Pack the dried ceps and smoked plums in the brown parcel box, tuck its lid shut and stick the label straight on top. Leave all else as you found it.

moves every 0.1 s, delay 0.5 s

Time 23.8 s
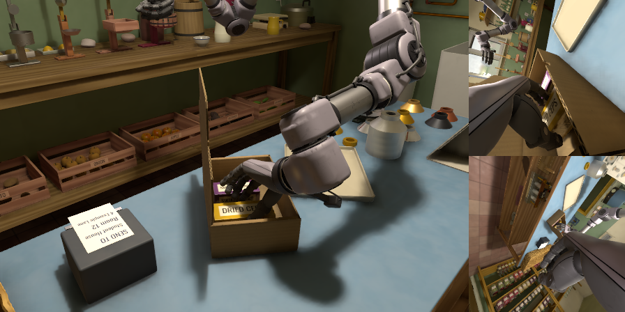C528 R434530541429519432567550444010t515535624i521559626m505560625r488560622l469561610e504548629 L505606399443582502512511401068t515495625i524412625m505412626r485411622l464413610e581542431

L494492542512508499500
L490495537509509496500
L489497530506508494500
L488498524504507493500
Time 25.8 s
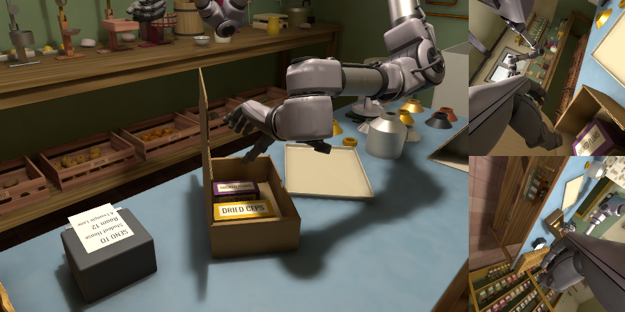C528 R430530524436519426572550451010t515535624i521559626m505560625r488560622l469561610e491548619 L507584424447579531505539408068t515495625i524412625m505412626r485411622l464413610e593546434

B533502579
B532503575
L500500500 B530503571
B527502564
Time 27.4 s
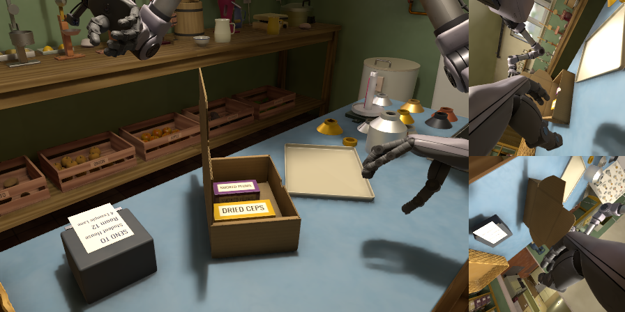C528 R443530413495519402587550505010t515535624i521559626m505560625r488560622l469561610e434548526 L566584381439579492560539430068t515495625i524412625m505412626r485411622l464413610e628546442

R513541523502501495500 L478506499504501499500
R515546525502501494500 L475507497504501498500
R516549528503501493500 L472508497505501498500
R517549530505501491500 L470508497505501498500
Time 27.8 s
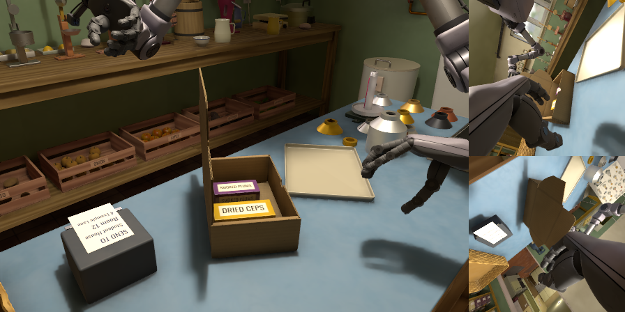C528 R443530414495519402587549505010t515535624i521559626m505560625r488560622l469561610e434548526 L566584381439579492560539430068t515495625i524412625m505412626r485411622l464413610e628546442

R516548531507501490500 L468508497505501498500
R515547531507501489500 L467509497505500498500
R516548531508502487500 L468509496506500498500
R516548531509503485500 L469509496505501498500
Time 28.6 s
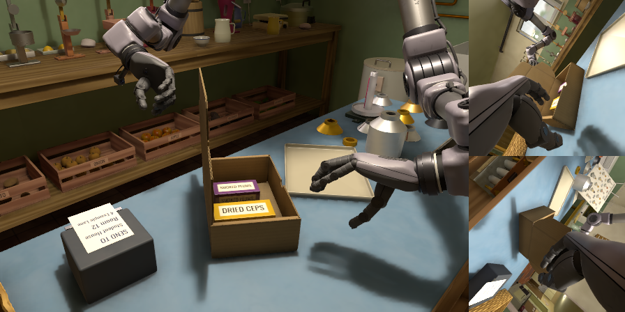C528 R456569436497532405596528506010t515535624i521559626m505560625r488560622l469561610e446548557 L543591379443582504561546435068t515495625i524412625m505412626r485411622l464413610e603552436

R536535513509508479500 L479506497503501499500
R539527505508507479500 L482505497503500499500
R538518497505506482500 L484505498503500499500
R534511493503504486500 L485504498502500499500
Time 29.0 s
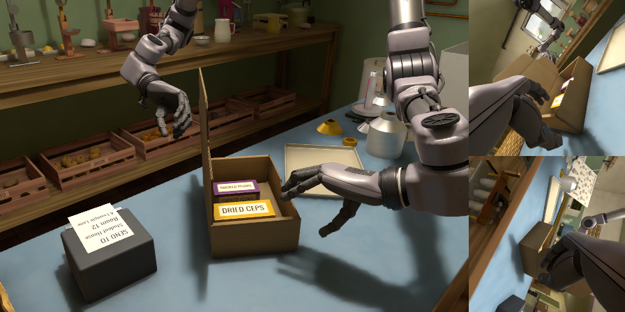C528 R464590449500545411600502501010t515535624i521559626m505560625r488560622l469561610e455547567 L530594378445583511561549438068t515495625i524412625m505412626r485411622l464413610e589550431

R527506492503503490500 L488503499501500499500
R520504493502502493500 L492502499501500499500
R511502496501501496500 L495501499
R504501498 L496501499501500500500
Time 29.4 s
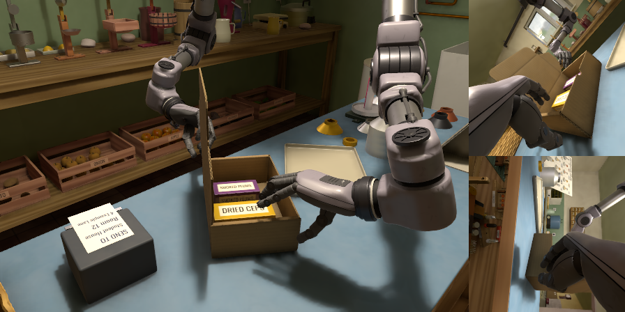C528 R480604454506555416595472489010t515535624i521559626m505560625r488560622l469561610e474553567 L522597378446583516561552440068t515495625i524412625m505412626r485411622l464413610e580546427

R501500500500500499500
R501500500 L499500500
hold
hold
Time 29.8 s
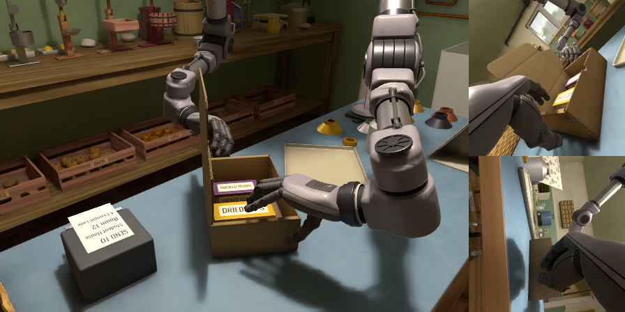C528 R491607451510556418590460483010t515535624i521559626m505560625r488560622l469561610e488557563 L517598377447583518562552441068t515495625i524412625m505412626r485411622l464413610e575542423

hold
R500500493 L499500506
R500500487 L498500513
R500499485 L498500515
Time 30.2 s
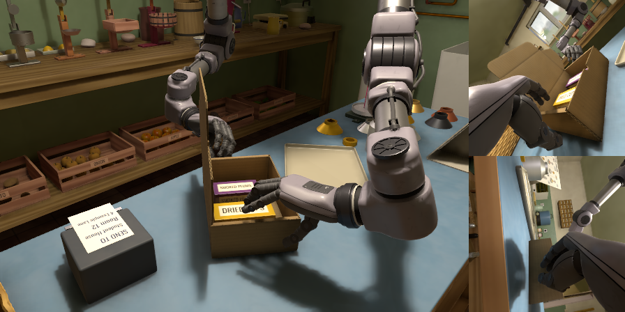C528 R492607450510556418589459483010t515535624i521559626m505560625r488560622l469561610e490557562 L516598377447583519562553441068t515495625i524412625m505412626r485411622l464413610e574540422

R499499488 L499500513
R495500491501499500500 L502500509500499500500
R491501494501497500500 L504500506500498500500
R486500494500495500500r500501500 L507501505500496500500t501499500
R483499492500495500500 L508501507500495500500
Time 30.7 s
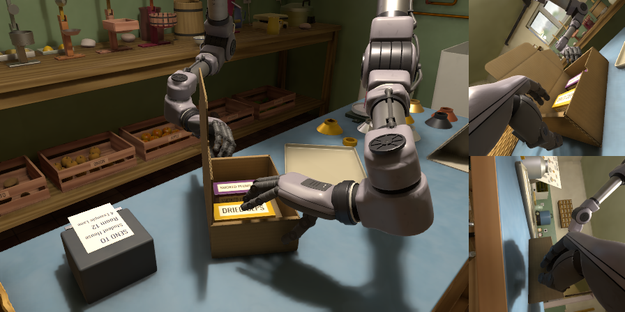C528 R492607448510556418589459483010t515535624i521559626m505560625r488560622l469561610e490558559 L516598380447583519562552441068t515495625i524412625m505412626r485411622l464413610e575544426

R482500491500494500500 L509500509501495500500
R481500489500493500500 L509500510501495500500t502499500
R479500487500492500500 L510500512500494501500t502498500
R479500486500491500500 L510500514500493501500
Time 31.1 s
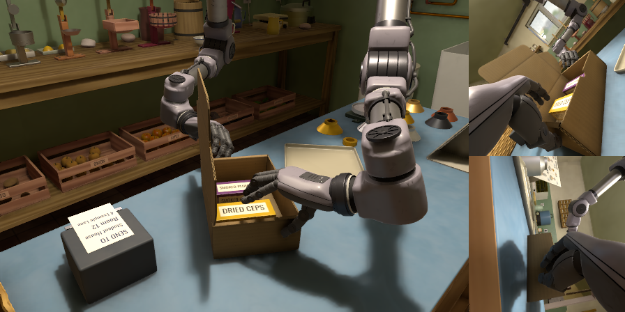C528 R490607444512556418590459485010t515535624i521559626m505560625r488559622l469561610e488560555 L517598384447583518563552442069t514496624i524412625m505412626r485411622l464413610e577549432

R479501484500491500500r500502501 L509501516500492500500
R479500482500491500500 L507500516500493500500t502497500
R480500480500491500500 L507500518501493500500
R482500479500491500500 L505500519501493501500
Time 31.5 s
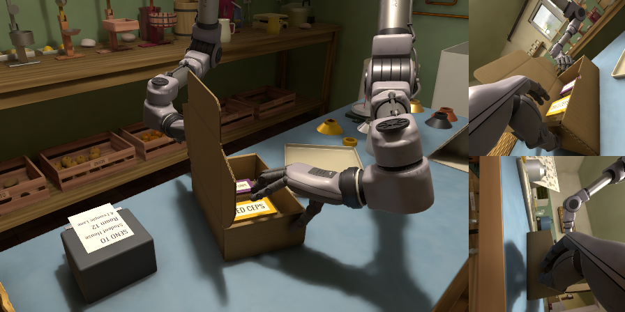C528 R483607440520556419591459493010t515535624i521559626m505560625r488559621l469561610e477561549 L520598387447583514567552447069t514496624i524412625m505412626r485411622l464413610e583555439

R485500480501491501500 L504500519500493501500
R486500479501491501500 L503500519500493501500
R488500480500492500500r500503501 L501500517500493500500t501496500
R490500480500492500500 L500500517500494500500t501496501
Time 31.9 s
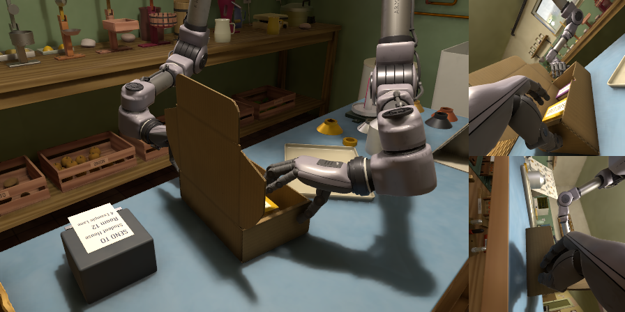C528 R474607434530556423591458506010t515535624i521559626m505560625r488559622l469561610e466562537 L524598393445583508572552454069t515496624i524412625m505412626r485411622l464413610e591560451

R492500482501493500500r500502500 L499500516500495500500t501496501
R494501484501494501500 L499501513500495501500
R497501488500496501500 L498501510501496501500t501495500
R499501492500497500500r500499500 L498500508t501495500
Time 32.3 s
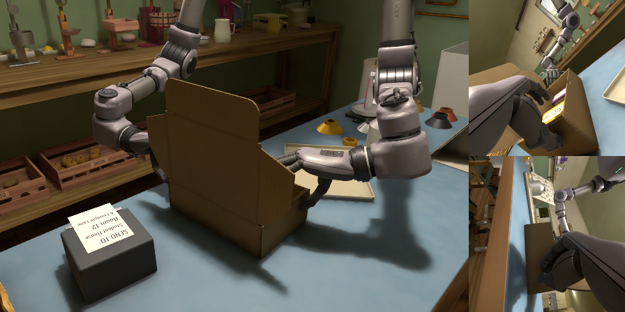C528 R467607426540556427589459518010t515535624i521559626m505559625r488559622l469561610e459561521 L526598401444583502576552462069t516496624i524412625m505412626r485411622l464413610e598563463

R500501495501498500500 L499500505500499500500
R501501496m500503501 L499501502500499500500t501494500
R501501498r500499500 L499501501
R501501499500500500500 L499500501
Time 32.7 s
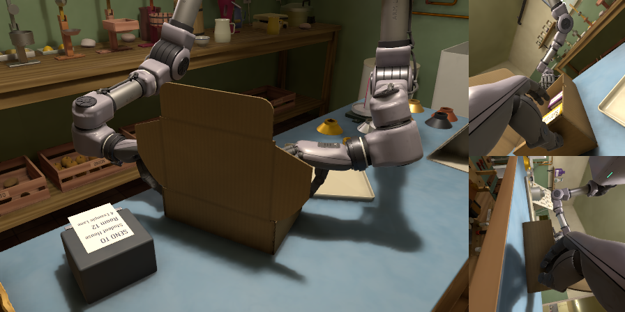C528 R463607418548556432587458527009t515535624i521559626m505558625r488561622l469561610e456558506 L526598407444583497579552469069t515496625i524412625m505412626r485411622l464413610e600565473

Rm500504502
hold
Rm500505502 Lt500495500
hold
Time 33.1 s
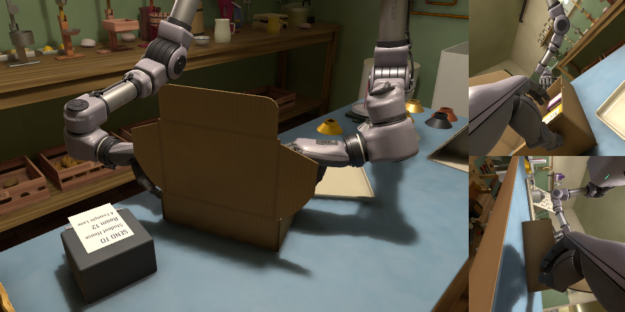C528 R462607416550556434586458530009t515535624i521559626m505557625r488560622l469561610e455556500 L526598410445583496580552471068t516495624i524412625m505412626r485411622l464413610e600565476

R501499501500500501500 L500499499t499497500i500502500m500502499r500501500l500500499
R496490506499499502500 L509493498498501501500t499498500i499506500m500505499r500505500l501503500
R491477511498498504500m500505501 L516486496494502501500t500499500i499509500m500508500r501508500l501506500
R498462509495497509500m500501500 L512485494487505502500i499511500m500510500r501510500l501507499
R509450503492496513500m500498499 L501486493480509503500t500501500i499511500m500511500r501511500
R519446500489496513500m500497499 L493486492477511504500t500495500i500501500m500500499r501506500l501503498
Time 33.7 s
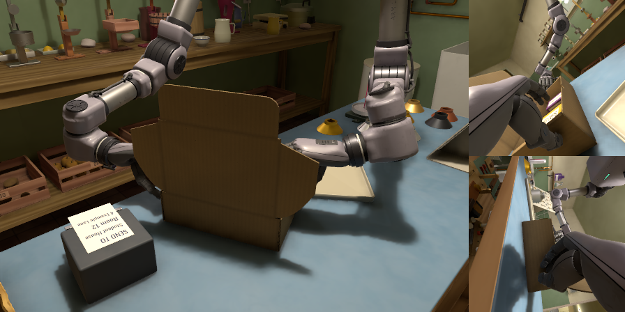C528 R462607416550556434586458530009t515535624i521559626m505558625r488560622l469561610e454556500 L526598410445583496580552471068t516495624i524412625m505412626r485411622l464413610e600565476

R523447500488498511500 L490486493476511505500t500482499i500505499m500501499r500504500l500502499
R526449499487500508500 L489485495477511506500t500496500i500502500m500502500l500498500
R527448498486501506500 L486483496477512506500t500498500i500504500m500504501r500504500l500501500
R526450494486502504500 L484483496478513507500t500500501i500502501m500503501l501503500
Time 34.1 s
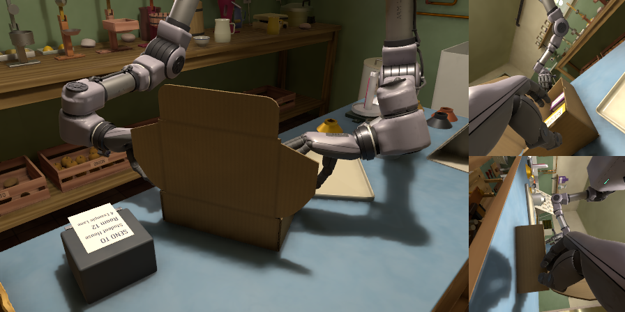C528 R460597419548557433588466533011t515535624i521559626m505563626r488560622l469561610e453557508 L530594408443581490578550464058t515493624i523420625m505420625r486419622l465421612e606564475

R524450490485503502500 L482483497478513508500t500495500m500504500l501503500
R522449483485504500500 L481481498478513509500i500501500m500503500l501503500
R517452477486505498500 L479481498479513509500t500494500
R512459471489505497500 L479482498481512509500t500491499i500505499m500502500
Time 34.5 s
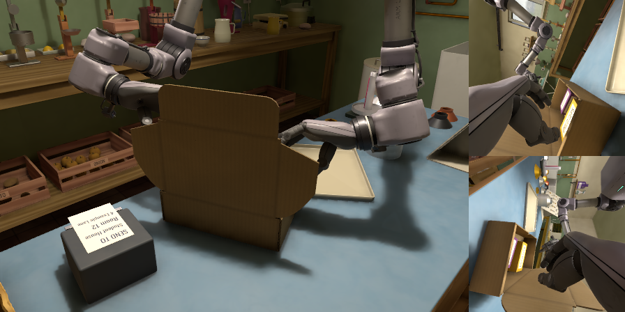C528 R469574418540553425591488540010t515535624i521559626m505560625r488560622l469561610e457560516 L526587405434570473566538436042t515482624i523427625m505424624r487426622l466424610e604564473

R509465468491504497500 L481484498484510509500t501480496i499510498m500505499
R508472468494503497500 L482485498486509508500t500499500i500499500m500499500
R507478471496502498500 L484487498488508507500m500499500
R505484477497501498500 L488490498491506505500
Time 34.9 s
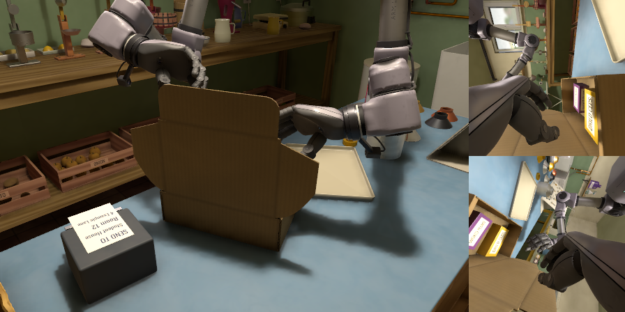C528 R479552414534538414593500537010t515535624i521559626m505560625r488560622l469561610e465562514 L518579404421552467548520415038t515482624i523429626m505428625r487429622l466427610e597565470

R504488483498501499500 L491493499493504504500
R502494491499501499500 L495496499496502502500
R501497496 L498498500498501501500
L499499500
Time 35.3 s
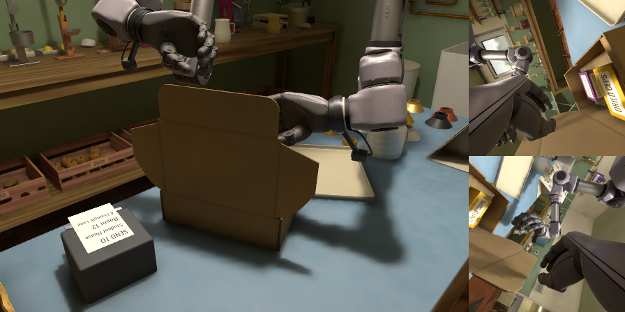C528 R483536400530524408595501531010t515535624i521559626m505560625r488560622l469561610e473561499 L509571403410532470533503406019t516468622i522436624m505432625r487429622l467428610e588565467

hold
R500500500
hold
hold
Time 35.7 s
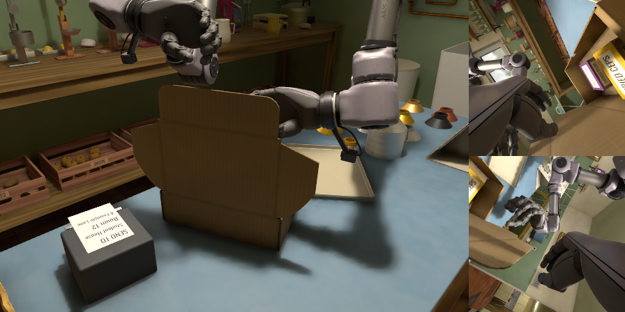C528 R484530393529521407596500530010t515535624i521559626m505560625r488560622l469561610e477559491 L505567402407524473527494404032t515477624i523429625m505430625r487429622l467428610e584564465

R499509496 L495499495
R497518493 L491498491
R497521492 L490497489
R497520494 L492498491
R499517497 L494498493
R499513499 L495498494
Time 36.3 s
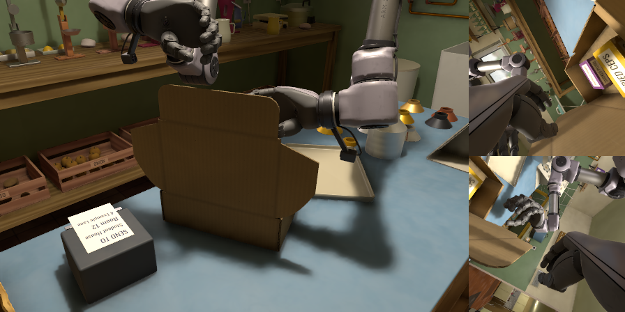C528 R485530392529521407596500529010t515535624i521559626m505560625r488560622l469561610e477558490 L505567402406523473526493404032t515477624i523429625m505430625r487429622l467428610e584564465

R500508500
L499500499
hold
Ri500501500
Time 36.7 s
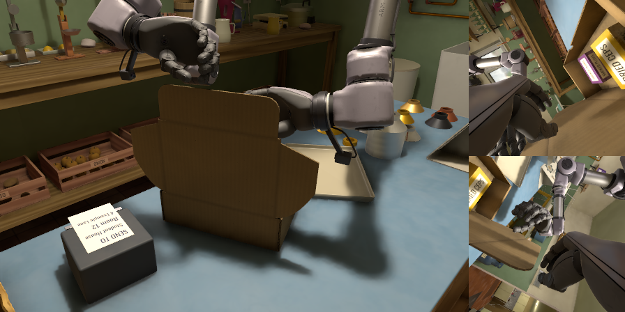C528 R483538389529521407596500530010t515535624i521559626m505560625r488560622l469561610e477559491 L501566398406523473526493404032t515477624i523429625m505430625r487429622l467428610e580563461

R500503502i500502499 L500500500
R502503506
R504503510
R505504513
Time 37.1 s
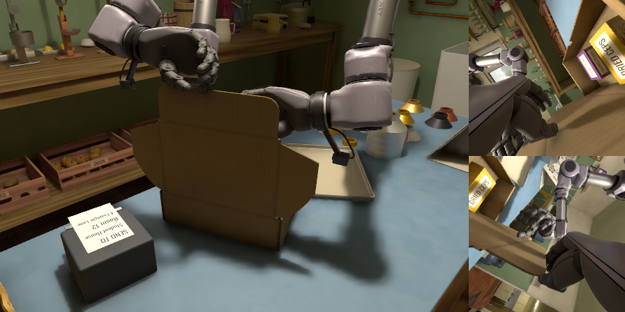C528 R483541389529520406596500530010t515535624i521558626m505560625r488560622l469561610e477559492 L500566397406523473526493404032t515477624i523429625m505430625r487429622l467428610e578562459

R505505513i500503501
R505507513 Lt500502500
R505507512i500504502 Lt499504500
R503506508 Lt499505501
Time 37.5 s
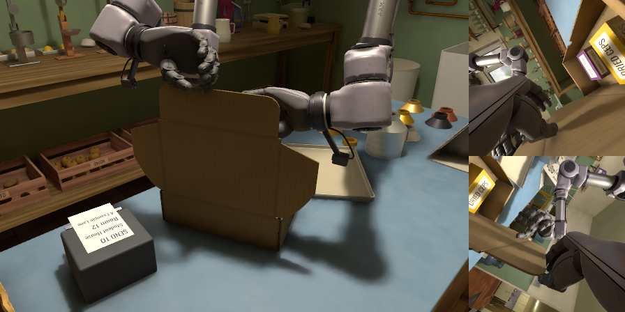C528 R484541390529521406596499529009t515535624i521558624m505560625r488560622l469561610e478560493 L500566397406523473526493404032t515476624i523429625m505430625r487429622l467428610e578562460

hold
Lt499506501
R500504501 Lt499506501
Lt499507501
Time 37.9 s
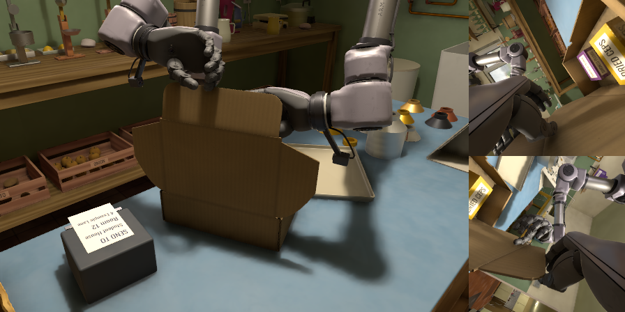C528 R486542395529520406596499529009t515535624i521558624m505560625r488560622l469561610e480561497 L500566397407523473526493404029t515474624i523429625m505430625r487429622l467428610e579562460

L503505503
L512515510
Ri500503501 L517523517504500498500t500506501
L516523521513502493500t501499500
